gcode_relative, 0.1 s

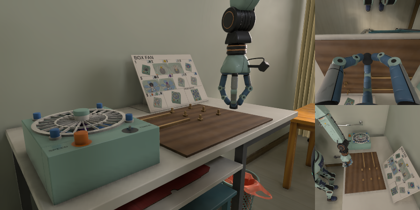R 360 -108 108, -1 0 -100, 51 86 -1, 22, tips 0 -19 146, 17 9 147, -16 9 146. Base. Camera -21 526 255, 76 -62 -22, -63 -77 -2

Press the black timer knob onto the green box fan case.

G91 G1 X1.2 Y26.7 Z4.9 A0.0 B0.0 C0.0 S7.2
